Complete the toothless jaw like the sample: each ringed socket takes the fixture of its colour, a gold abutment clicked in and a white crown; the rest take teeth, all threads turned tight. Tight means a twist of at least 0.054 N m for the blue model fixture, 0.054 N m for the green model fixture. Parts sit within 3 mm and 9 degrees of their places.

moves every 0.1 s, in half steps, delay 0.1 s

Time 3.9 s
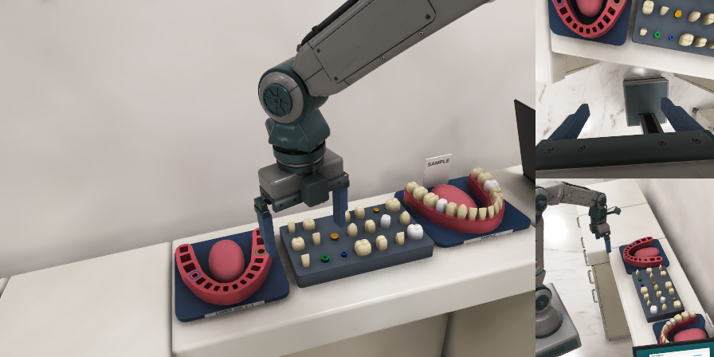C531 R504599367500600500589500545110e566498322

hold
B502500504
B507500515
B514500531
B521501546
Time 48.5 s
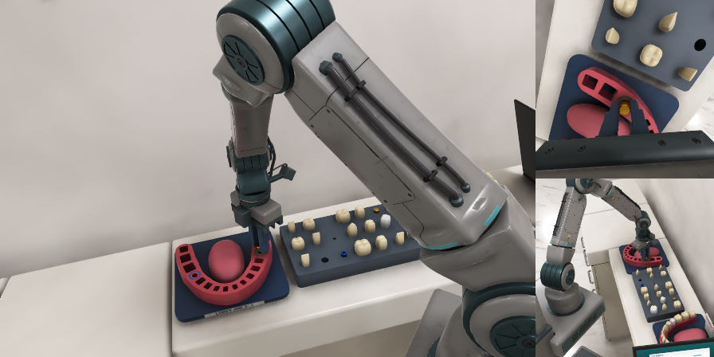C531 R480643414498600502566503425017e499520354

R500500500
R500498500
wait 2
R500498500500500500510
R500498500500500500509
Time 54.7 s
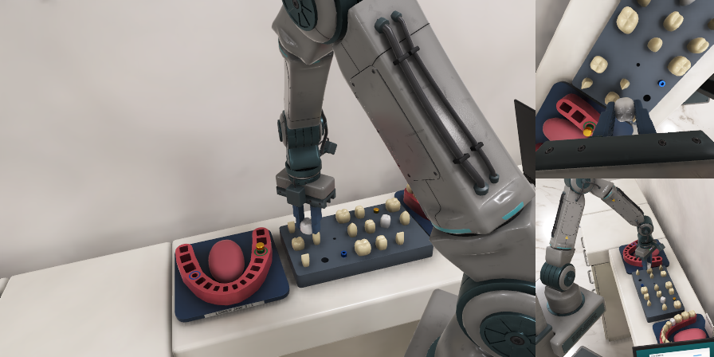C531 R504634415501600500584500446028e515510355

R406504494502448501500
R429510495499456502500
R453514498499464502500
R477510500500480500500
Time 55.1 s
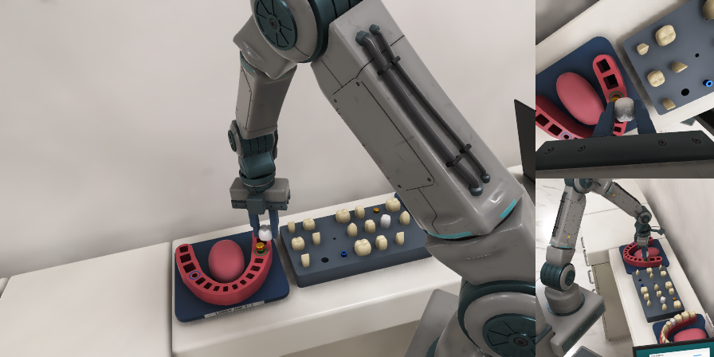C531 R483635414500600500598500482028e508514355

R494504498500494500500
hold
R502498501
hold
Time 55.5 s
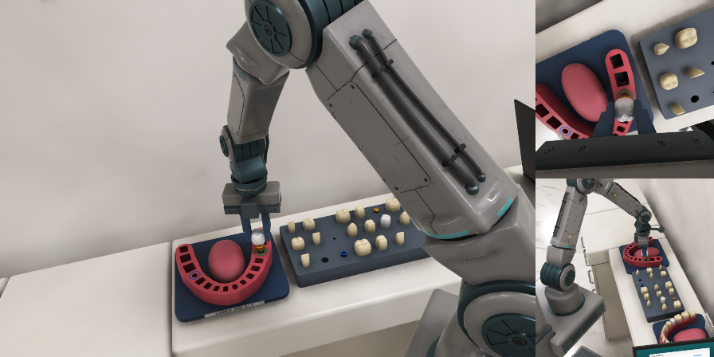C531 R480636413500600500600500491028e507515356

hold
R501508502
R501518502
R499528502
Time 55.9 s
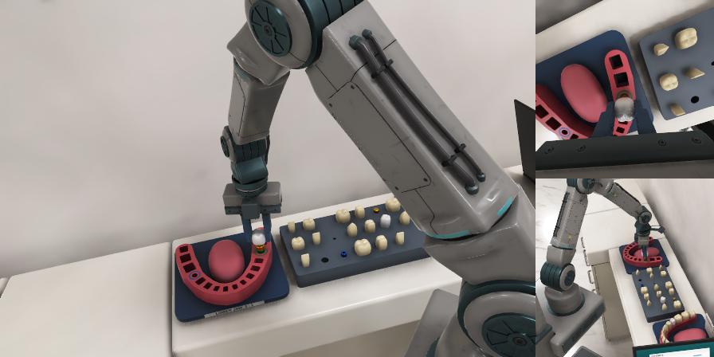C531 R480638414500600500600500491028e507515357

R499534502
R500530500
R500522500
hold
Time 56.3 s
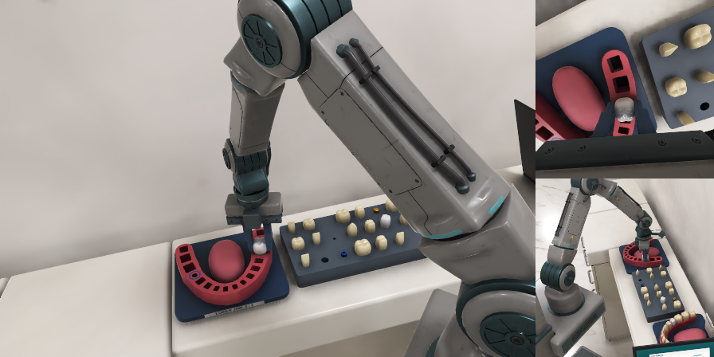C531 R480644414500600500600500491028e504519360

R500502500
hold
hold
R500500500500500500510
R500500500500500500507
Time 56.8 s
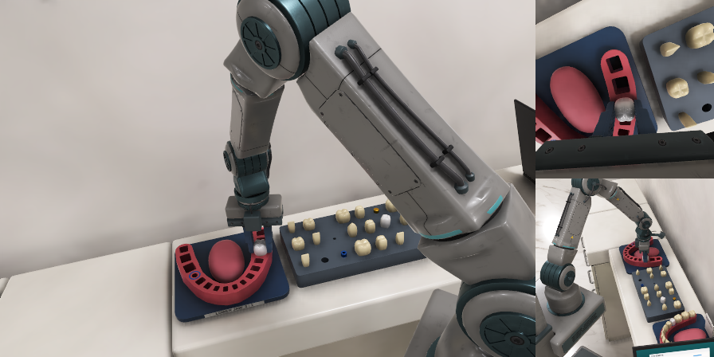C531 R480645414500600500600500491031e504519360

hold
hold
R500494500
R500482500
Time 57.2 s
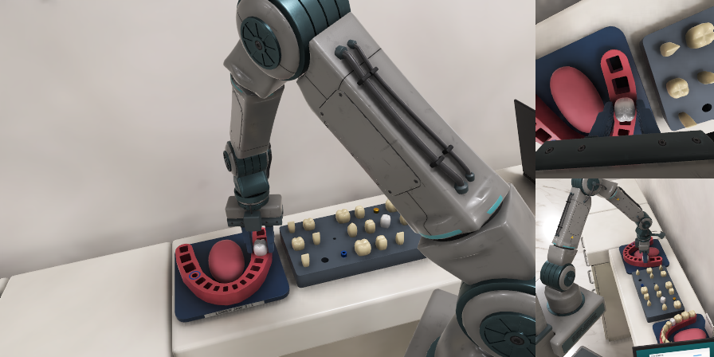C531 R480645414500600500600500491035e504519360

R500468500
R500458500
R506458500500490500500
R518466496500470500500
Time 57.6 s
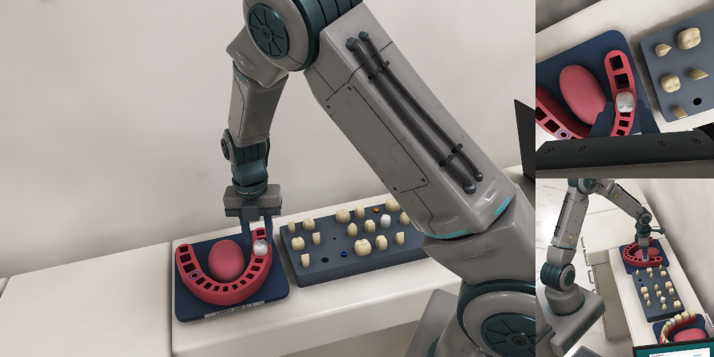C531 R480637414500600500600500492035e506516358

R532476496500452500490
R550486493501440498500
R560494491501430498500
R567498491500424500500
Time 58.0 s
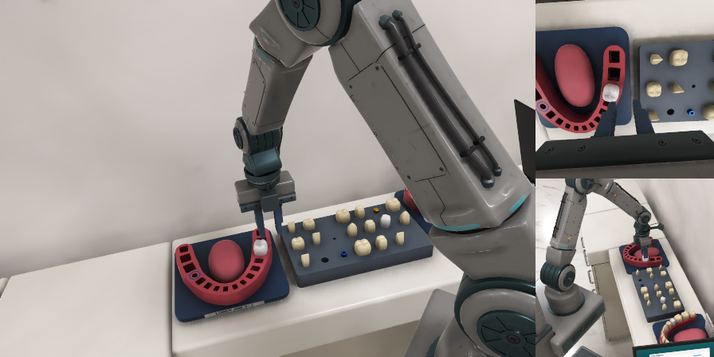C531 R489633413500600501595500531025e515511357

R569500491500418500500
R569500489501414498500
R569500489501412498500
R569500489501412498500
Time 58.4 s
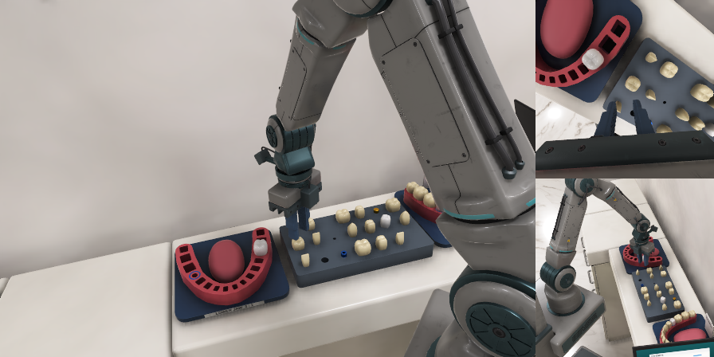C531 R503633410500600500559500581025e527506359

R567500491501414498500
R558502491501416498500
R550502493499420498500
R543502495498426499500
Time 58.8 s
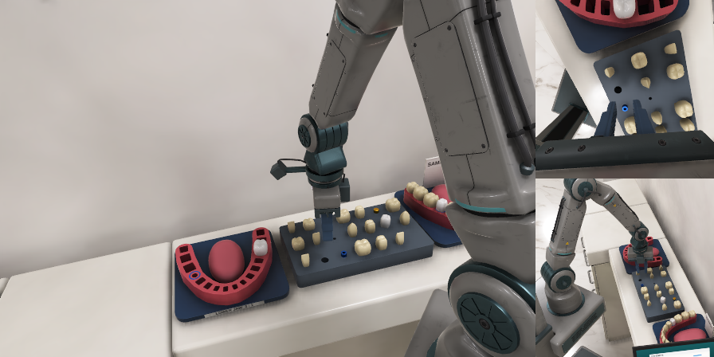C531 R517633408500600501498499600025e537503360

R535504495500436500500
R526506497500446500500
R515504498501462498500
R506502500501482498500
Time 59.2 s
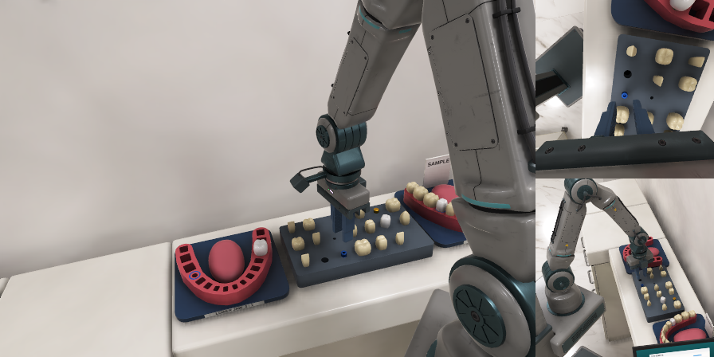C531 R524634407500600500454500589025e544502361

R501500498500496500500
hold
hold
R498524501
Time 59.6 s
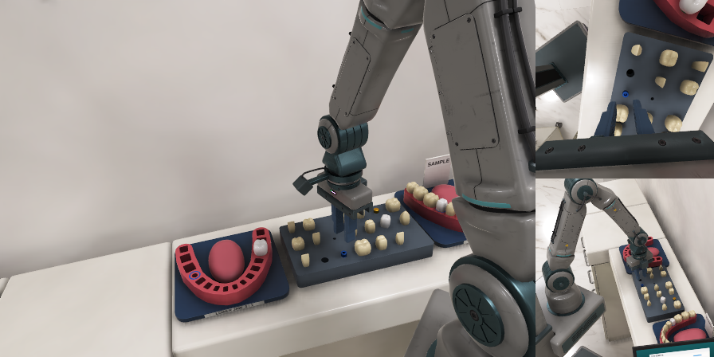C531 R524634407500600500450500587025e544502361

R496546501
R498552501
R499542502
R500532500
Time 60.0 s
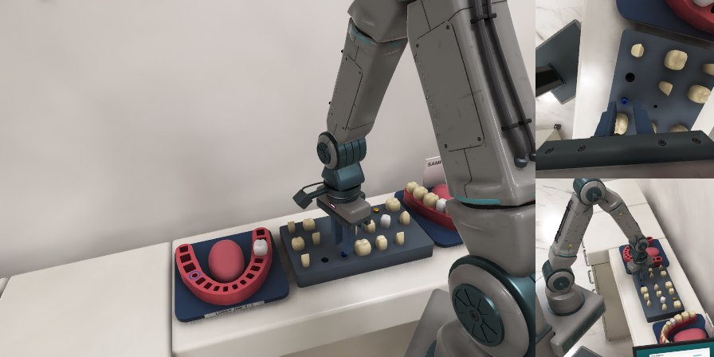C531 R524643407500600500450500587025e541506368

R500522500
R500514500
hold
R500502500
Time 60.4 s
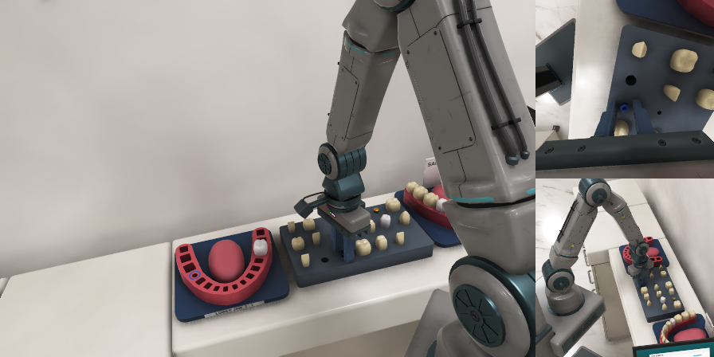C531 R524647407500600500450500587025e539509372

R500500500500500500475
hold
hold
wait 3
R500482500
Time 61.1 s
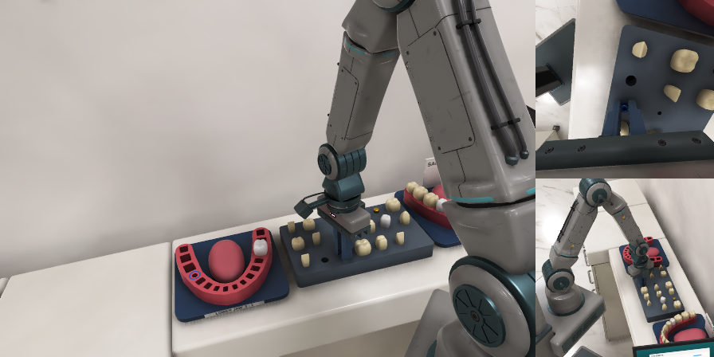C531 R524647407500600500450500587011e539509372

R500462500
R501442498
R494430498500498500500
R468430498500486500500
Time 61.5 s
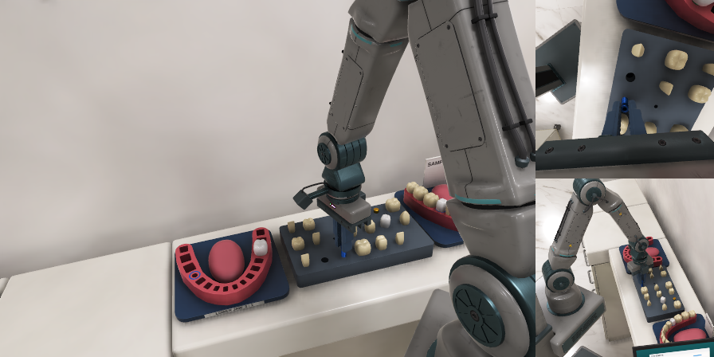C531 R524640407500600500450500587011e542505366

R436442493500470500500
R403466491500460500500e471498484
R383488489500452500500
R373500487500446500500
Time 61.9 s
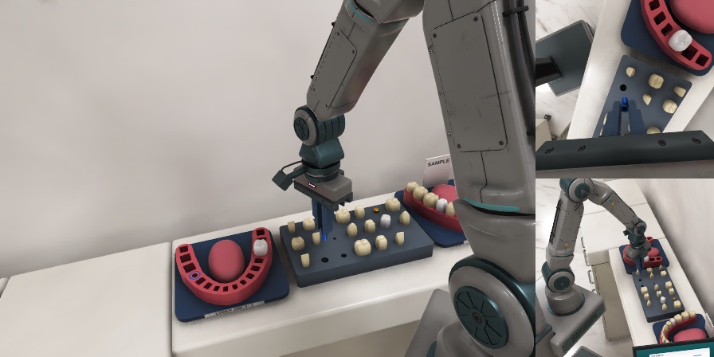C531 R511627406500600501435499576011e541501358

R373502489500444500500
R373500487500440500500
R371500486500438500500
R371500486499440502500
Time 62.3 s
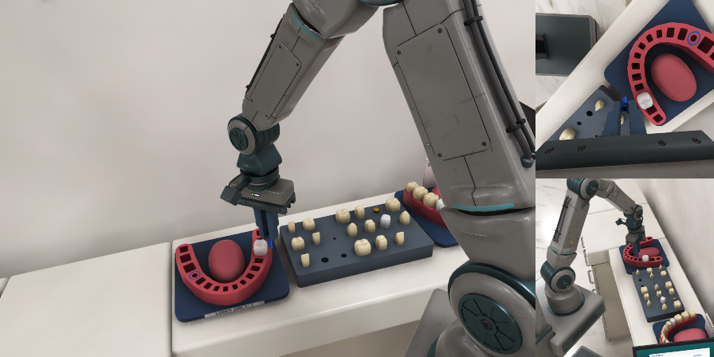C531 R483627403501600500409500541011e530506363

R375500487499442502500
R385508490500446500500
R399518490500450500500
R430530492501456502500
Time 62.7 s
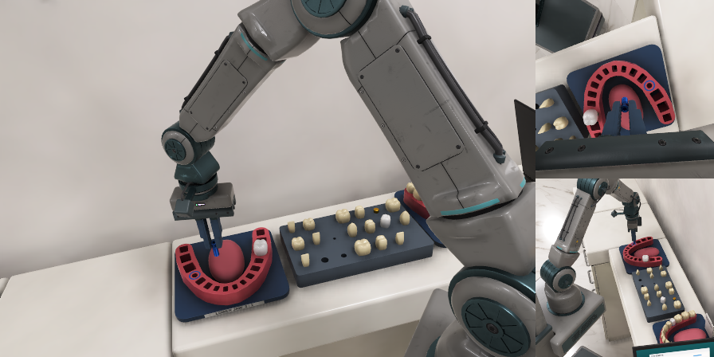C531 R456628401501600500400501498011e517515369

R464534497501466502500
R487522501499480502500
R498508501500494500500
hold
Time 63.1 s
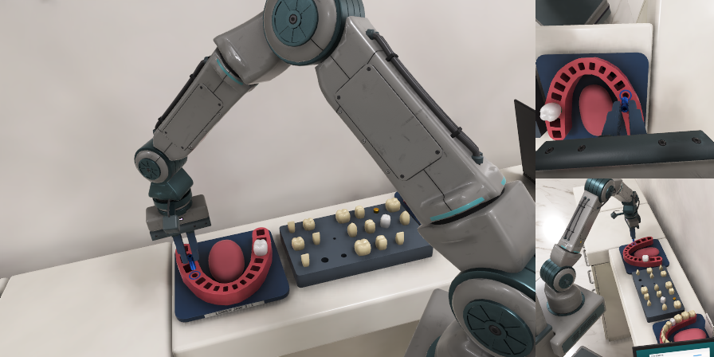C531 R446634400500600500404500472011e511522373

hold
R500510500
R499522498
R499532498
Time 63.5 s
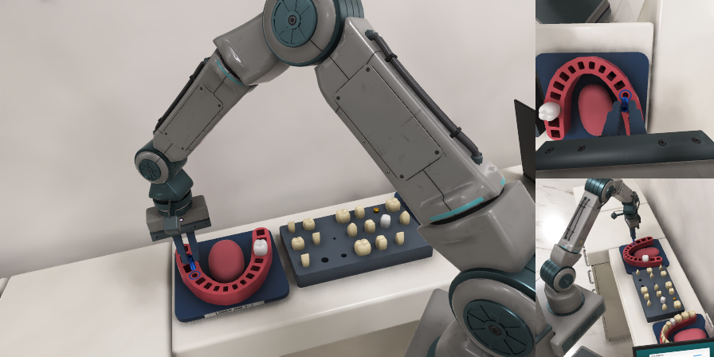C531 R446635400500600500404500472011e510522373

R500536500
R500530500
R500522500
R500510500
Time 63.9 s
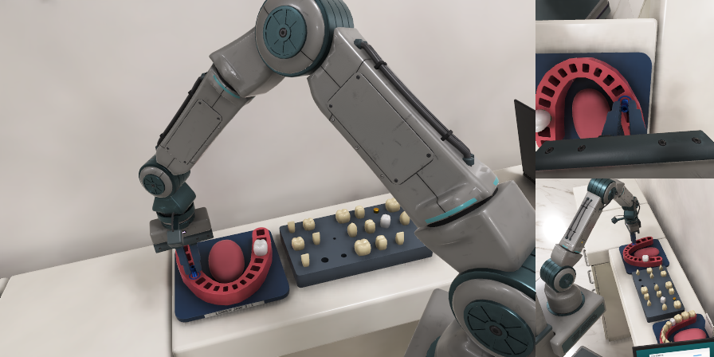C531 R445642400500600500404500472011e508526375

hold
hold
R500502500
hold
R500500500
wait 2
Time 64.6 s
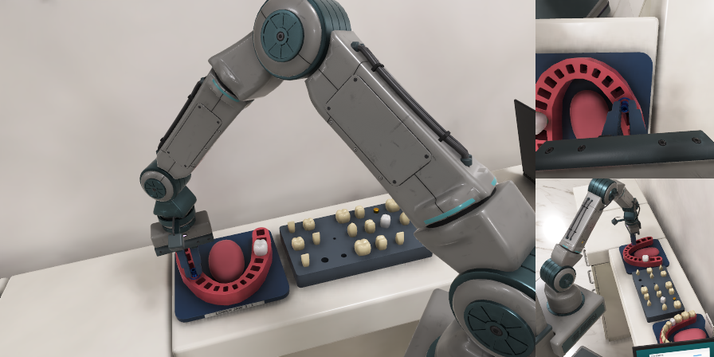C531 R445643400500600500404500472011e507526375

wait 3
R500500500500526500500
R500500500500556500500
R500500500500582500500
R500500500500598500500
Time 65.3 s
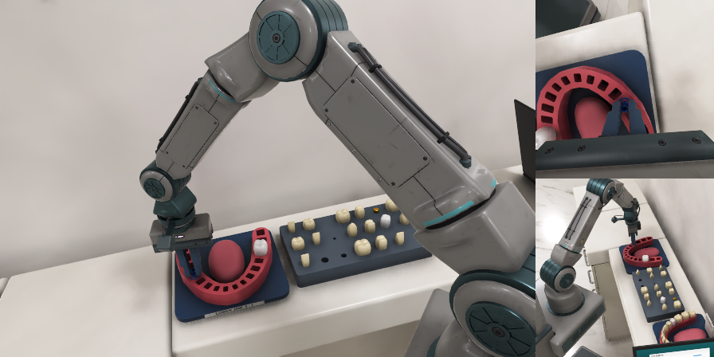C531 R445643400500600500400500501011e506526374

R501500498500604500500
R501500498500604500500
R501500498500604500500
R501500498499604502500
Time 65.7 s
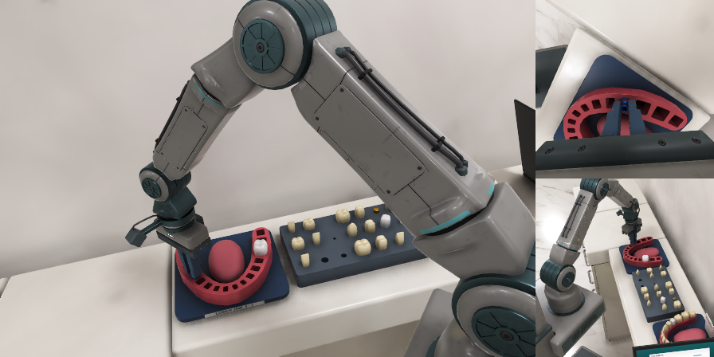C531 R445644400501600500430500571011e502525367

R501500498499606502500
R501498498500606500500
R501498498498606499500
R501498496500604500500e476502465
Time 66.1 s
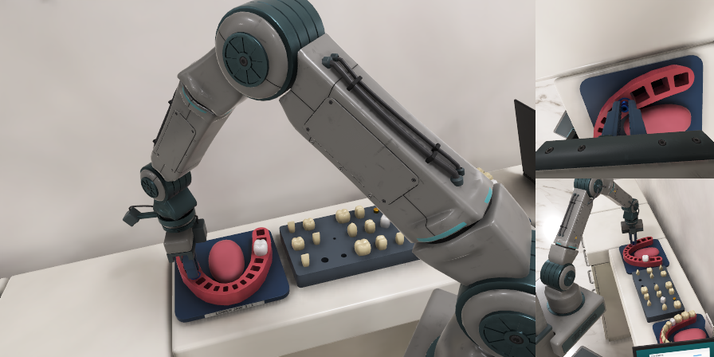C531 R445644400500600500503500600011e498525361

R501498496500604500500
R501498496498606501500
R501498496498606501500
R499498496500604500500
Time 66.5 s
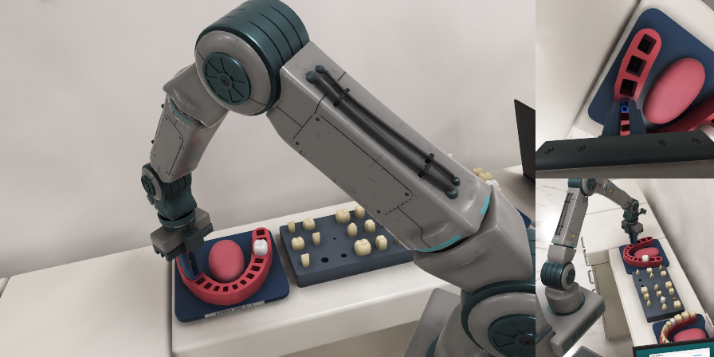C531 R445644400500600500574500567011e493526354

R499498496500604500500
R499498496498606501500e477512463
R499498496498606501500
R499498496500604500500
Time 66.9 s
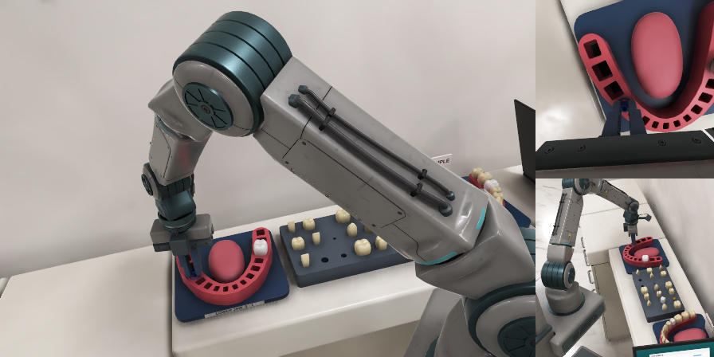C531 R446644400500600500600500494011e488528347

R499498496500604500500
R497498495499606502500
R497498497499606502500
R497498497499602502500
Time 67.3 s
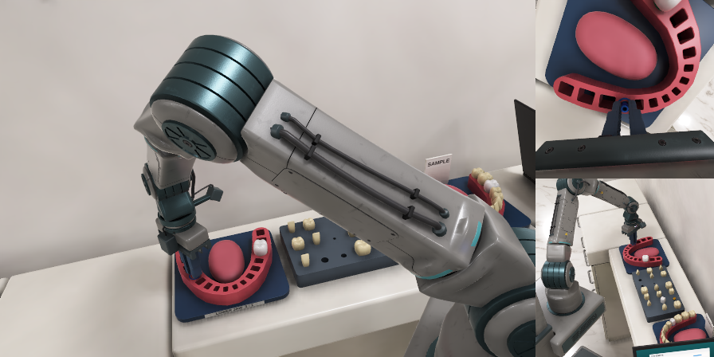C531 R446644400500600500565500424011e483531340

R497498497499584502500
R497498497499564502500
R497498497499536502500
hold
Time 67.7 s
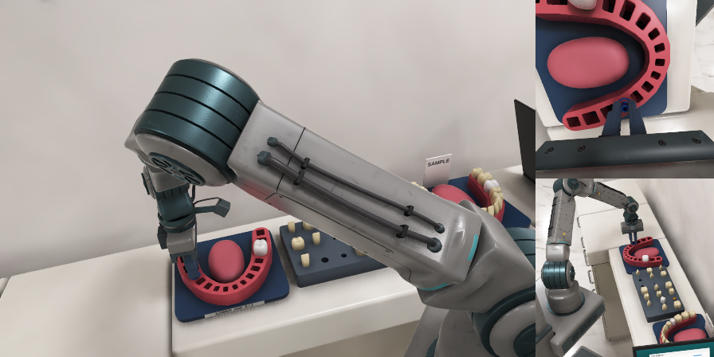C531 R446644400500600500512500401011e480535335

hold
R500500500500500500500
hold
hold
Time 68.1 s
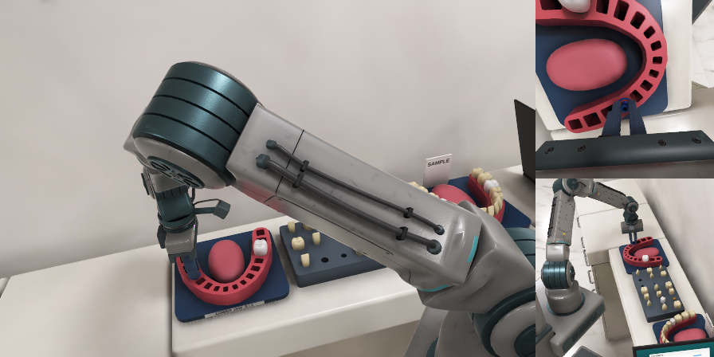C531 R446644400500600501510500400011e480535334

hold
R500500500
R500500500500500500500
hold
hold
R500500500500500500511
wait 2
